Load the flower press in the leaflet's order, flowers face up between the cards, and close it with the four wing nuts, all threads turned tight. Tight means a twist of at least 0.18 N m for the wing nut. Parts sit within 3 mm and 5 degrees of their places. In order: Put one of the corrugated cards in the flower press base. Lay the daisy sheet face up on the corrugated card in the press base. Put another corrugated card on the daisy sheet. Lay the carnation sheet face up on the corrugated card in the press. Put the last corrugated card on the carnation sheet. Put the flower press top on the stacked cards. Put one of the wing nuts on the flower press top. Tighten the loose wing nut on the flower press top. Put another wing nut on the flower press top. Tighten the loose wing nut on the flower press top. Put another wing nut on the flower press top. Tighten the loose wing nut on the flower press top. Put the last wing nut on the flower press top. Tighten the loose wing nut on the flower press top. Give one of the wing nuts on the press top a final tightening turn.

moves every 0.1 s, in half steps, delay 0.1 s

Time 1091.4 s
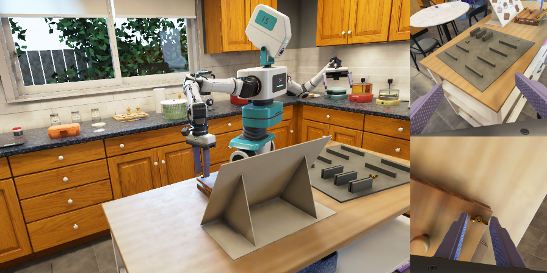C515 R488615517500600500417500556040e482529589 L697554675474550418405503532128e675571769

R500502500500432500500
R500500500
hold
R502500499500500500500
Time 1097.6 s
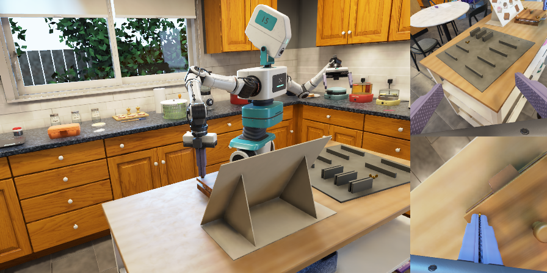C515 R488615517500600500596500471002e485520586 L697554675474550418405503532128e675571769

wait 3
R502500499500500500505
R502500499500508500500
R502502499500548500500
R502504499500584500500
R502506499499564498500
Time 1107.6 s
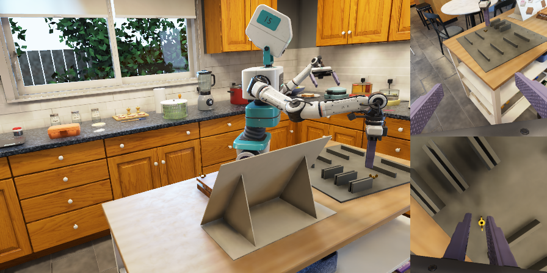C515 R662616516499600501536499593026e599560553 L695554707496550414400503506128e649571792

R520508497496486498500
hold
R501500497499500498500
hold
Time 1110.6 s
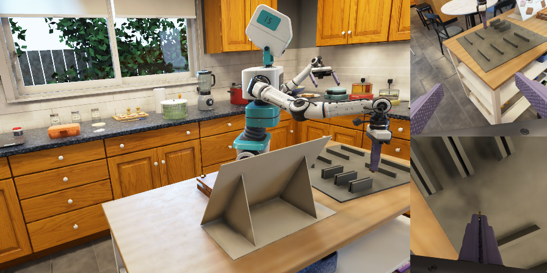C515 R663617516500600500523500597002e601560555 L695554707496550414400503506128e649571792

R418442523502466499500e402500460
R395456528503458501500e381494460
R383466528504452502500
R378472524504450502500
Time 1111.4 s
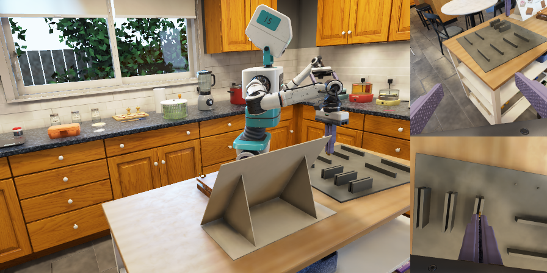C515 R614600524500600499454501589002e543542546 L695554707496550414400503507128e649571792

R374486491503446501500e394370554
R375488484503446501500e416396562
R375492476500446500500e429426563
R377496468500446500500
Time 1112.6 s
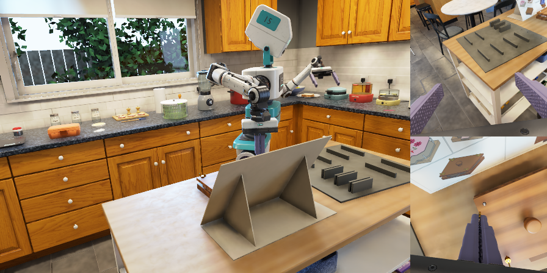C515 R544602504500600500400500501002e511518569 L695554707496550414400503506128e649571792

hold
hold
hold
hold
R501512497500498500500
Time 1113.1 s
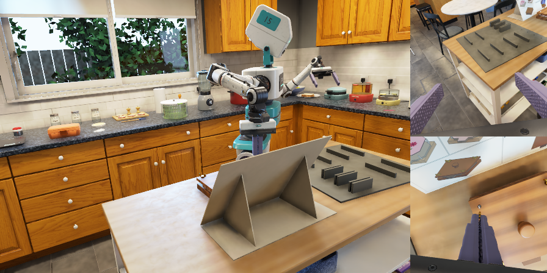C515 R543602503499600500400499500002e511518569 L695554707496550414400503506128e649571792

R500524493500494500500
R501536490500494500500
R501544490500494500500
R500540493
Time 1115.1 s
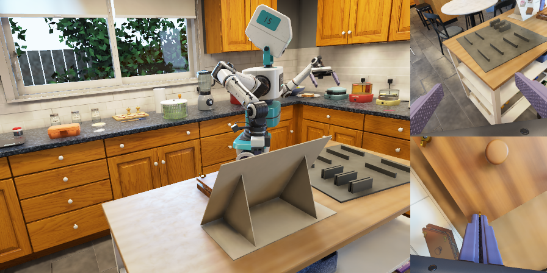C515 R543614501500600500530500595002e518515564 L695554707496550414400503506128e649571792

R502502499500616500500
R502502499500618500500
R500502500499618498500e521478496
R500500500499616498500
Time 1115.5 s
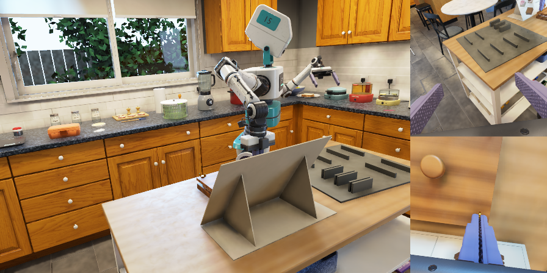C515 R543615501500600500597500526002e523510563 L695554707496550414400503506128e649571792

R500500500500616500500
R500500500500616500500
R500500500500616500500
R500500500500618500500e531478493
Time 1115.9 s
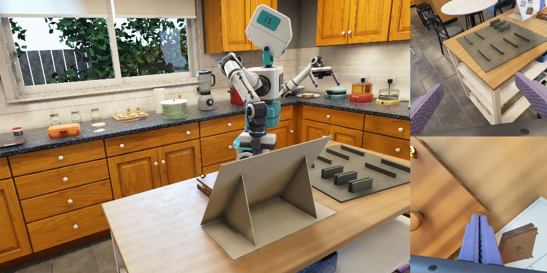C515 R543615501500600500587500451002e526507562 L695554707496550414400503506128e649571792

R500500500500618500500
R500500500500616500500e518490496
R500500500500616500500e503498501
R500500500500616500500e500500500
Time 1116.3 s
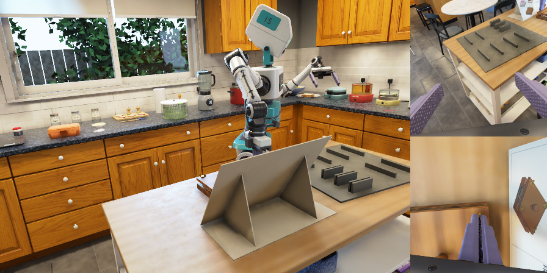C515 R543615501500600500517500401002e532504561 L695554707496550414400503506128e649571792

R500500500500608500500e503498501
R502500499500568500500
hold
hold
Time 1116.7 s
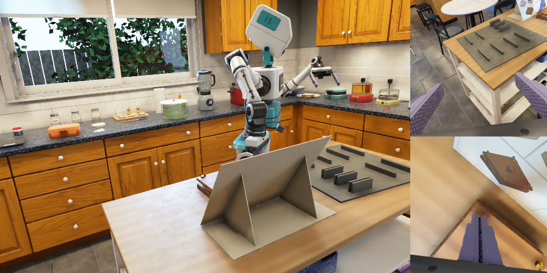C515 R543615501500600500446500416002e532503561 L695554707496550414400503506128e649571792

hold
R500500500500500500538
hold
hold
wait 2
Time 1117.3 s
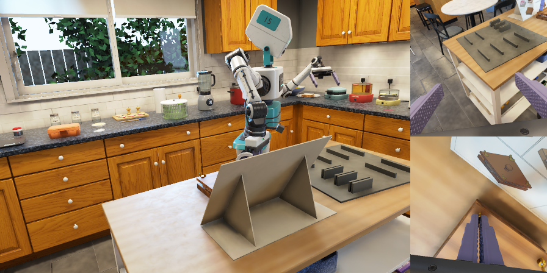C515 R543615501500600500445500416025e532503561 L695554707496550414400503506128e649571792

R500500500
R500500500500474500500
R500500500500426500500
R500500500500394500500
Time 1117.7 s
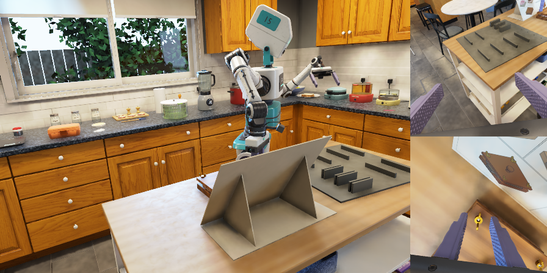C515 R543615501500600500459500409040e530505561 L695554707496550414400503506128e649571792

R500502500500386500500
R501502502500384500500
R500500500500384500500
R500500500500384500500
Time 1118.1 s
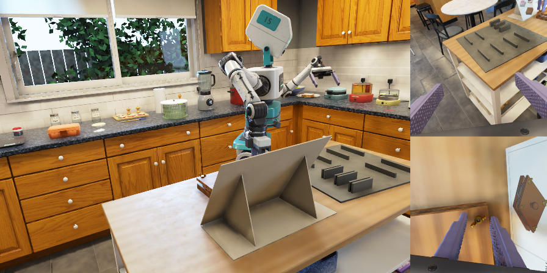C515 R543615501500600500544500410040e524509563 L695554707496550414400503506128e649571792

R500500500500384500500e483514503
R500500500500382500500
R500500500500382500500
R500500500500384500500
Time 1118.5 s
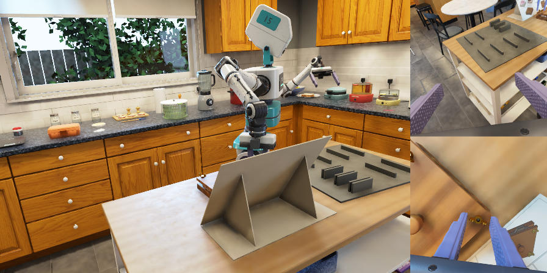C515 R543615501500600500598500478040e520513564 L695554707496550414400503506128e649571792

R500500500498384501500
R500500500498384501500
R498500501501384502500
R500500500501384502500
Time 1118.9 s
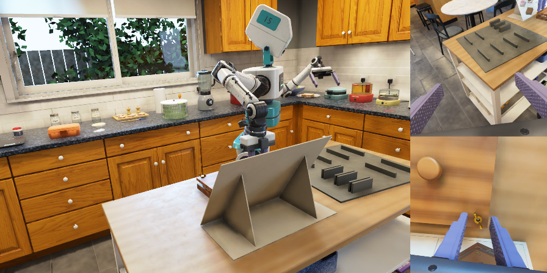C515 R543615501500600500585500553040e517516564 L695554707496550414400503506128e649571792

R500500500500384500500
R500500500500384500500
R500500500500382500500
R500500500500382500500
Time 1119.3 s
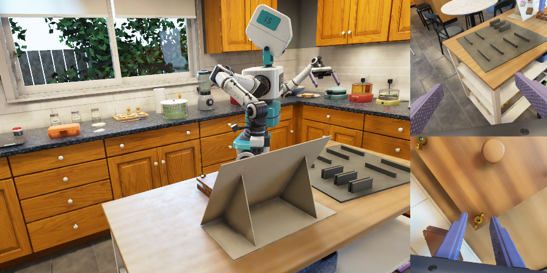C515 R543614501500600500513500599040e515520565 L695554707496550414400503506128e649571792

R500500500500384500500
R500500500500384500500
R500500500500384500500
R500500500500384500500
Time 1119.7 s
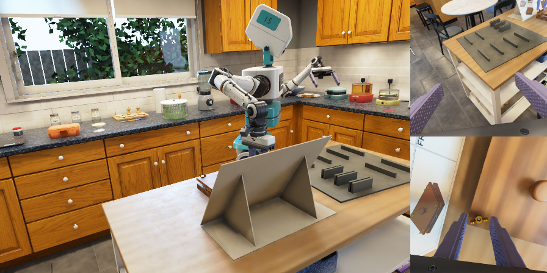C515 R543614501500600500431500572040e513523565 L695554707496550414400503506128e649571792

R500500500500384500500
R500500500500410500460
R500500500500456500500
hold
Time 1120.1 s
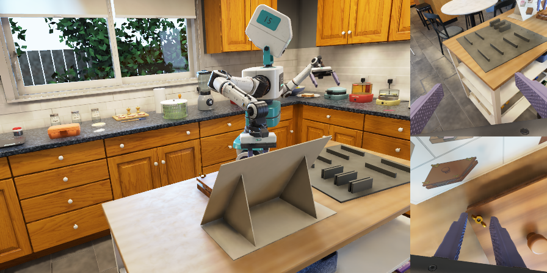C515 R543614501500600500400500497040e512525566 L695554707496550414400503506128e649571792

hold
hold
hold
hold
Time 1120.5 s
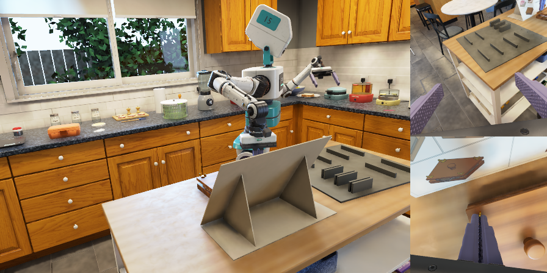C515 R543614501500600500400500495002e512525566 L695554707496550414400503506128e649571792

hold
R502500499499526498500
R502500499499574498500
R500500500500606500500
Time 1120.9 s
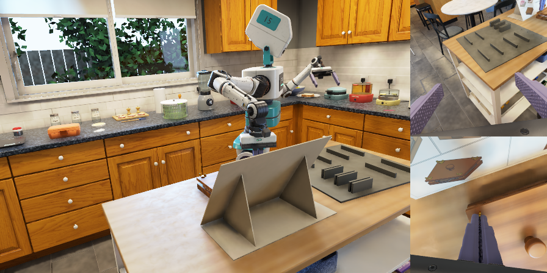C515 R543614501500600500400500503002e512525566 L695554707496550414400503506128e649571792

R500500500500614500500
R500500500500616500500
R500500500500618500500
R500500500500618500500
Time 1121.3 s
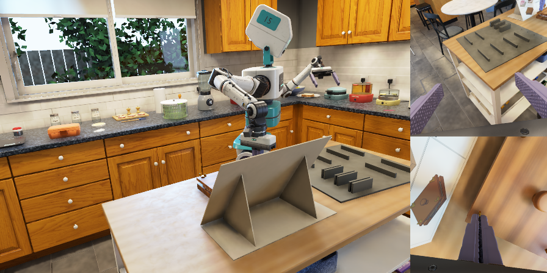C515 R543614501500600500444500583002e514522565 L695554707496550414400503506128e649571792

R498500501500616500500
R498500501500616500500
R498500501503618501500
R498500501502618499500
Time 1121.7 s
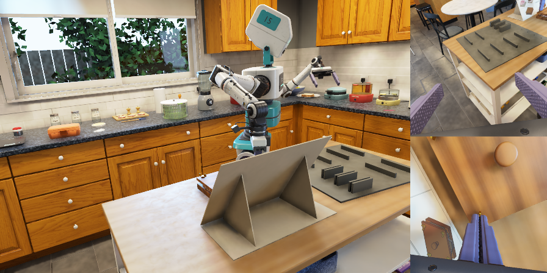C515 R543614500500600499519501598002e515519565 L695554707496550414400503506128e649571792

R499500503500616500500
R499500503500616500500
R499500503502618499500e517478497
R499500503502618499500
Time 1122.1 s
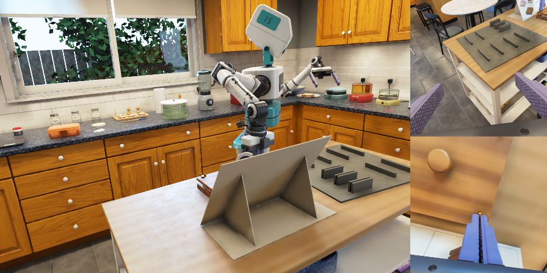C515 R543615500500600499588501547002e517516564 L695554707496550414400503506128e649571792

R499500503500616500500
R499500503500616500500
R500500504502618499500
R502500503502616499500
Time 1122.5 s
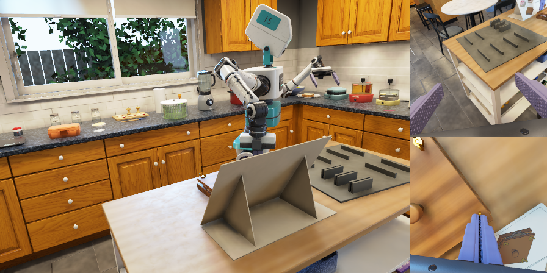C515 R543615500500600500592500461002e521512563 L695554707496550414400503506128e649571792

R502500503500616500500
R502500503500616500500
R501500502502616499500e529480494
R503500501502618499500
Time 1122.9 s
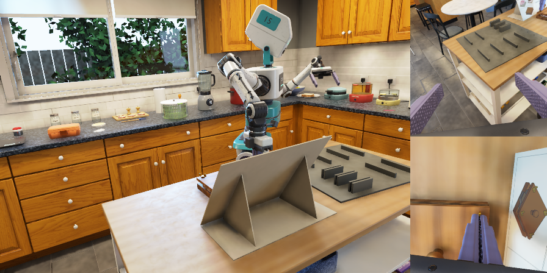C515 R542615501500600500517500401002e527507562 L695554707496550414400503506128e649571792

R503500501500618500500
R503500501499590498500
R503500501500542500500
hold
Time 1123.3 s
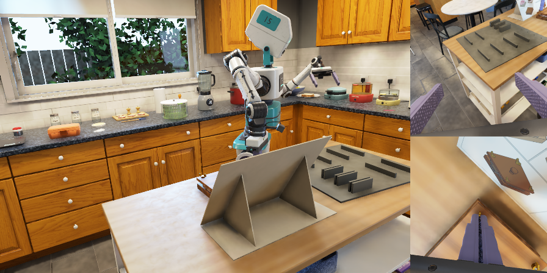C515 R543615501500600500446500416002e531504561 L695554707496550414400503506128e649571792

hold
R502500499500500500538
hold
hold
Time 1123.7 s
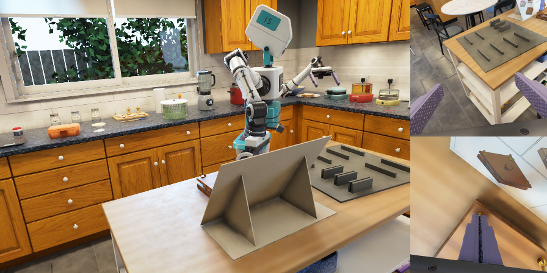C515 R543615501500600500444500417002e531504561 L695554707496550414400503506128e649571792

hold
hold
R500500500500498500500
hold
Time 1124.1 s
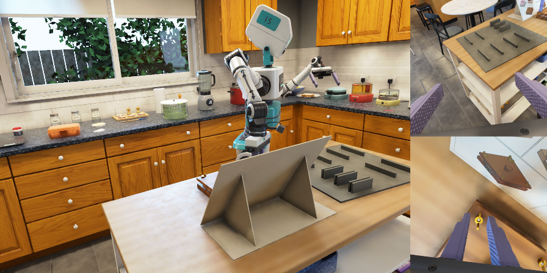C515 R543615501500600500445500417040e531504561 L695554707496550414400503506128e649571792

hold
R500500500500492500500
R500500500500450500500
R500500500500406500500
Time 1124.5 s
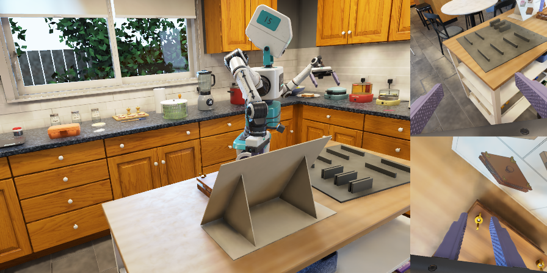C515 R543615501500600500459500409040e530505561 L695554707496550414400503506128e649571792

R500500500500388500500
R498502501500384500500e477516505
R500502500500382500500
R500500500500384500500
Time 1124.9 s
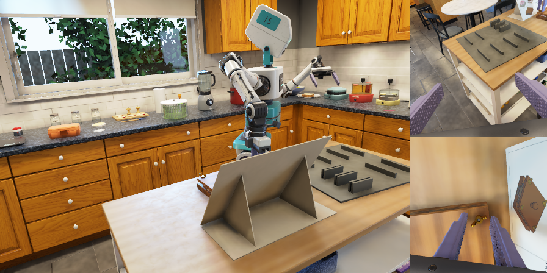C515 R543615501500600500544500410040e524509563 L695554707496550414400503506128e649571792

R500500500500384500500
R500500500501384502500
R500500500501384502500
R500500500500384500500
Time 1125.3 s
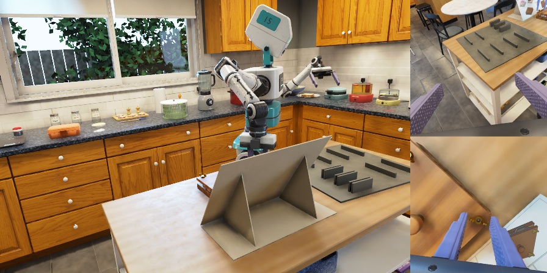C515 R543615501500600500594500467040e521512563 L695554707496550414400503506128e649571792

R500500500500382500500
R500500500500382500500
R500500500500384500500
R500500500500384500500
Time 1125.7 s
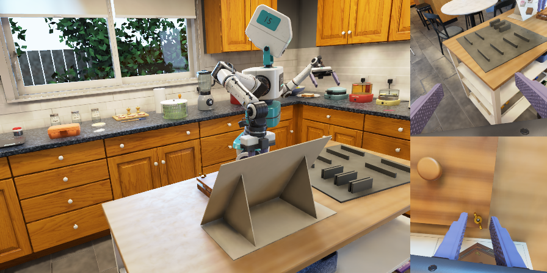C515 R543615501500600500585500553040e517516564 L695554707496550414400503506128e649571792

R500500500500384500500
R500500500500384500500
R498500501498384501500
R500500500498384501500
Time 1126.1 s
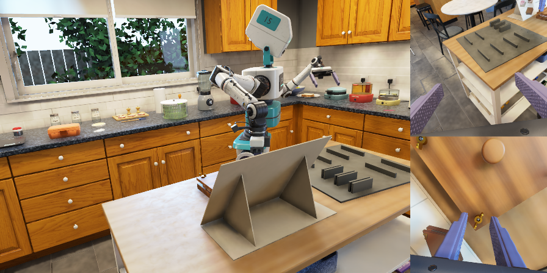C515 R543615501500600500513500599040e515520565 L695554707496550414400503506128e649571792

R500500500500384500500
R499500498500382500500
R500500500500382500500
R500500500500384500500
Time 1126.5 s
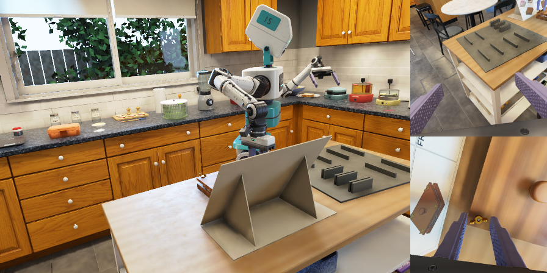C515 R543615501500600500423500564040e513524566 L695554707496550414400503506128e649571792

R500500500500384500500
R500502500500392500460
R500502500500432500500
R500500500500476500500
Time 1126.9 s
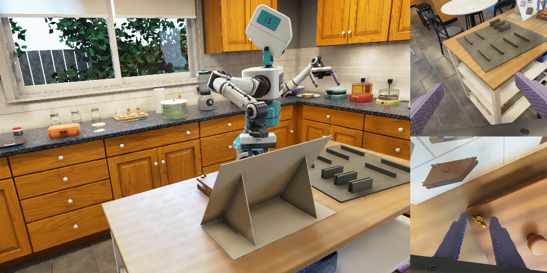C515 R543615501500600500400500496040e512526566 L695554707496550414400503506128e649571792

hold
hold
hold
hold
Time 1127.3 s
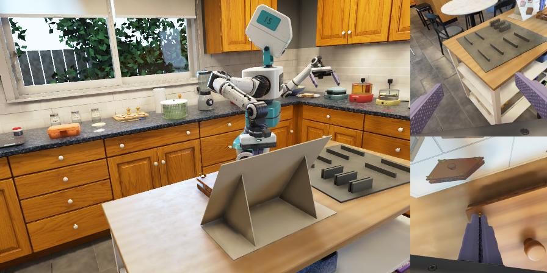C515 R543615501500600500400500495002e512526566 L695554707496550414400503506128e649571792

hold
R500500500500508500500
R500500500500550500500
R500500500500594500500
R500500500500612500500
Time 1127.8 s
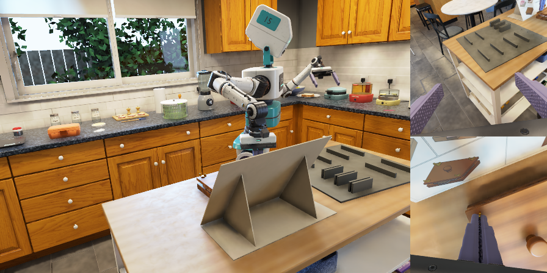C515 R543615501500600500402500521002e512525566 L695554707496550414400503506128e649571792

R500500500500616500500
R500500500500618500500
R500500500500618500500
R500500500500616500500
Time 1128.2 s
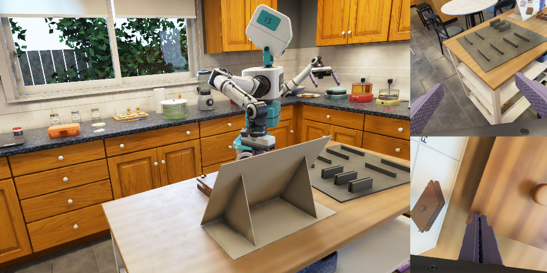C515 R543615501500600500445500583002e513523565 L695554707496550414400503506128e649571792

R500500500500616500500
R500500500500616500500
R500500500502618499500
R498500501502618499500e514480496
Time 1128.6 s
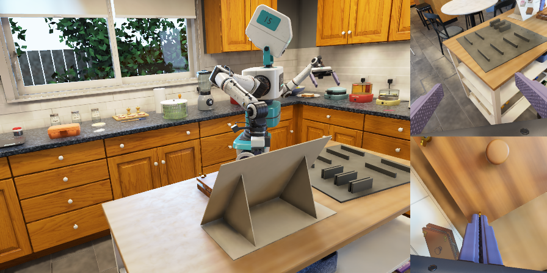C515 R543615501500600499530501596002e515520565 L695554707496550414400503506128e649571792

R498500501500616500500
R498500501500616500500
R501500502500618500500
R501500502500618500500
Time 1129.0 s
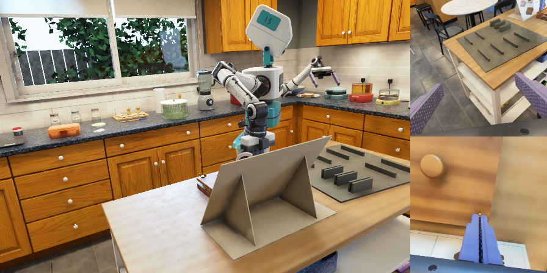C515 R543615501500600500596500526002e519515564 L695554707496550414400503506128e649571792

R501500502500616500500
R501500502500616500500
R501500502500616500500
R501500502500616500500
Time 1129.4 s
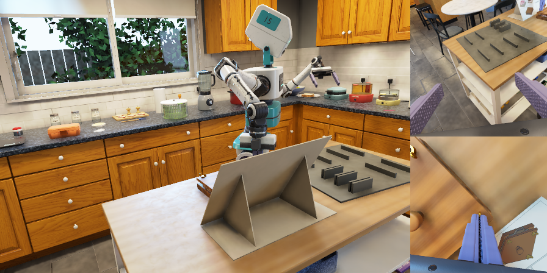C515 R543615501500600500581500442002e522511563 L695554707496550414400503506128e649571792

R501500502500618500500e525478494
R501500502500618500500
R501500502500616500500
R501500502500616500500
